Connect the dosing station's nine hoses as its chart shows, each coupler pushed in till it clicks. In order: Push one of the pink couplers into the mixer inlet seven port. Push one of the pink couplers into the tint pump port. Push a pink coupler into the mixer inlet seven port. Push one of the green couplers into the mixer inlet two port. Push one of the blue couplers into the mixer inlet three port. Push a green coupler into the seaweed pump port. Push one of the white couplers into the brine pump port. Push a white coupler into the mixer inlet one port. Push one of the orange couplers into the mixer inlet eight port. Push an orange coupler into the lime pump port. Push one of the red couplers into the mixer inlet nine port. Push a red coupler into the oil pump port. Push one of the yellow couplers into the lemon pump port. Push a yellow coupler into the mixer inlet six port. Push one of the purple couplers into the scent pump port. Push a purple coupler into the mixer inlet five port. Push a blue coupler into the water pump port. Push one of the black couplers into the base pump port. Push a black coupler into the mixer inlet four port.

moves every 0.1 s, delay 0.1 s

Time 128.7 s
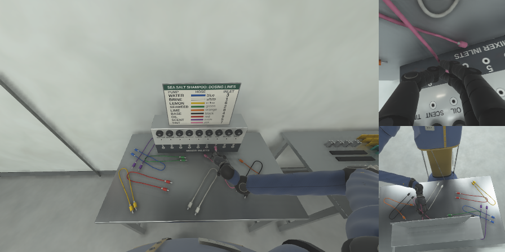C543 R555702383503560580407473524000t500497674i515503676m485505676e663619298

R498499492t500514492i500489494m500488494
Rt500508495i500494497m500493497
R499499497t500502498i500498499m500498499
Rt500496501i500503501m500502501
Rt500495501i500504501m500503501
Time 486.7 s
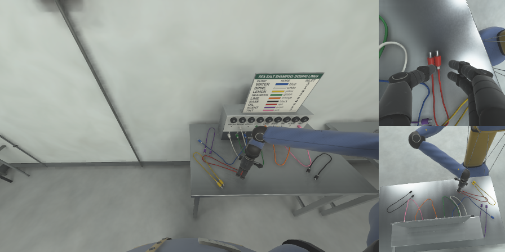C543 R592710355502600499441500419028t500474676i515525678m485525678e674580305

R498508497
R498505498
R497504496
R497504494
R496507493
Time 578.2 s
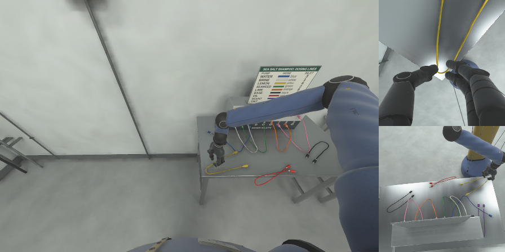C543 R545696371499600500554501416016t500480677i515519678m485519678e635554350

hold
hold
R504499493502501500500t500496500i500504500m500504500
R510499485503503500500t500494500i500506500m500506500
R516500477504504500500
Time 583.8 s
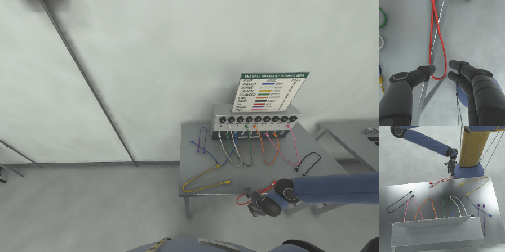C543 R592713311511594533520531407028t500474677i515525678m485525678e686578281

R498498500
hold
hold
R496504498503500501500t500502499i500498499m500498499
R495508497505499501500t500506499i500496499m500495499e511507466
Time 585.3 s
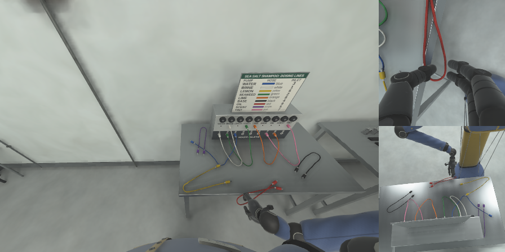C543 R590724310506586551521549415024t500476677i515523678m485522678e687596266

hold
R498500499
R499502500
R499504500
R499507501
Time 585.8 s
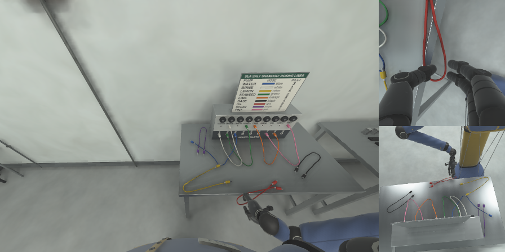C543 R590724311506585552521550416024t500476677i515523678m485522678e686597266

R499510501
R499511501
R499510500
R499509500
R499508500
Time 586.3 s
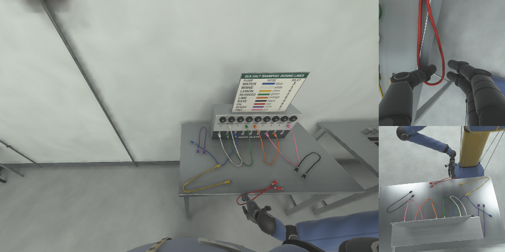C543 R590730312506585552521550416024t500476677i515523678m485522678e685600268

R499506500
R499504500
R499502500
hold
hold
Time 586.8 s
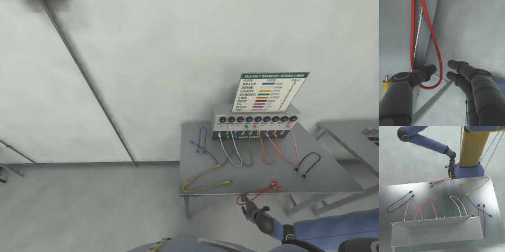C543 R590734312506585552521550416024t500476677i515523678m485522678e684601269

Rt500504500i500495500m500496500
Rt500505500i500494500
Rt500505500m500496500
Rt500505500i500494499m500496500
Rt500505500i500494499m500496500
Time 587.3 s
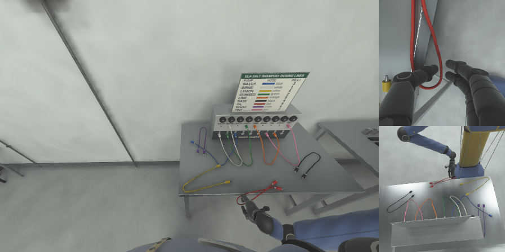C543 R590734312506585552521550416013t500482677i515517678m485518678e684601269

Rt500505500i500494500m500496500
Rt500505500i500495500m500495500
Rt500505500i500496500m500496500
Rt500505500i500495500m500495500
Rt500505500i500495500m500495500
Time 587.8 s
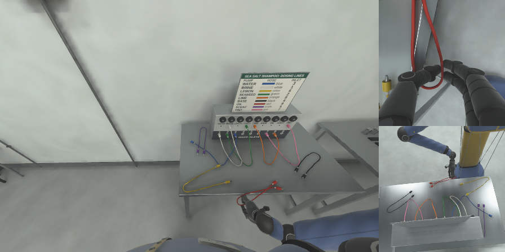C543 R590734312506585552521550416000t500489677i515510678m485513678e684601269

Rt500506500i500495500m500495500
Rt500502499i500493499m500494499
Rm500493499
Ri500497499m500492499
Rt500504499i500496499m500498499
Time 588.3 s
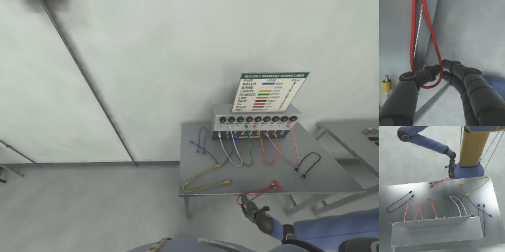C543 R590734312506585552521550416000t500488678i515507679m485509679e684601269

Rt500514494i500489495m500492495
Rt500524488i500482491m500484491
Rt500529484i500477488m500478489
hold
hold
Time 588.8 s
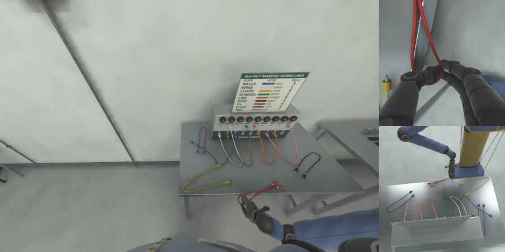C543 R590734312506585552521550416000t500494675i515504678m485505677e684601269

Rm500482491
hold
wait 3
R500499498
hold
hold
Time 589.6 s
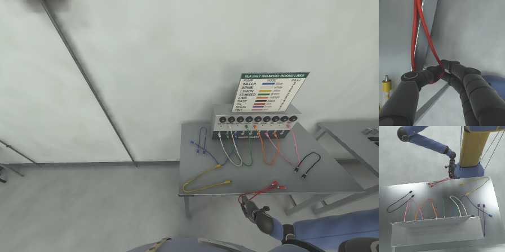C543 R591734312506585552521550416000t500495675i515504678m485505677e684601269

hold
R499496499499500499500
R499492499
R500488500498500500500
R500486500497500499500
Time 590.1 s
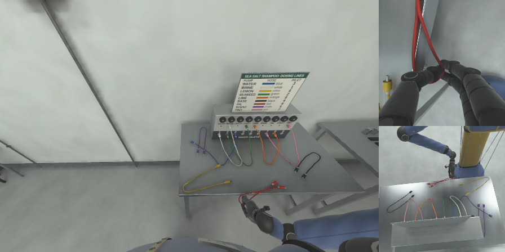C543 R591732312507586551521549415000t500495675i515504678m485505677e685599268

R500483500496500499500
R500482500496501499500
R501481500496501499500e508475497
R500480501496501500500e507475499
R500480502495501500500
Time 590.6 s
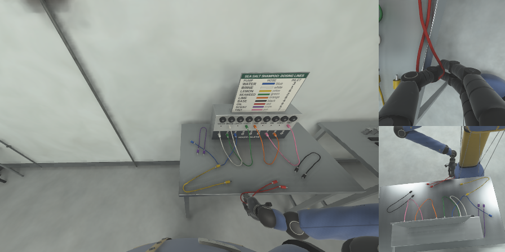C543 R591724313508589546521543412000t500495675i515504678m485505677e688591267

R501480501495500499500
R502479502495500499500
R502479502495501499500
R503479503494501498500
R504478504493501498500
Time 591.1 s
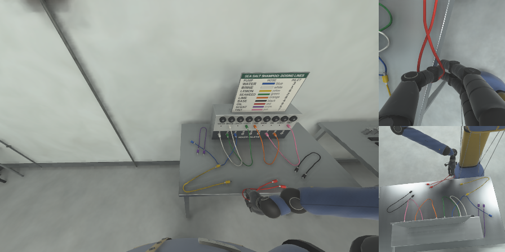C543 R592712314509592538520536409000t500495675i515503678m485504677e689580271

R504475507493502498500
R504473508493502497500
R504471509492502497500
R505469511491502497500
R505467512491503497500e494481525
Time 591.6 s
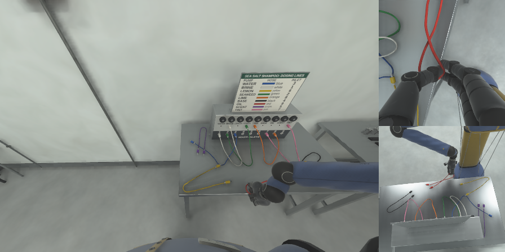C543 R595699318511596526519524405000t500496674i515503678m485504677e686574283

R506465513494509499500t500521488e495479517
R506464514496514500500e499479509
R506464515496516501500
R506464516496516501500
R506465516497517501500
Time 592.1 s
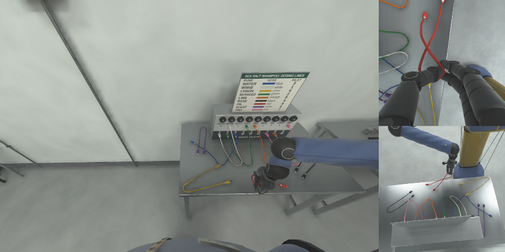C543 R598682324513598516502516401000t500496674i515503678m485504677e685566288

R506465515498516502500e502480495
R506468514498515502500e504475494
R506470512498514502500e502475495
R504470511498513502500e501473495
R504470511498513502500e502476493
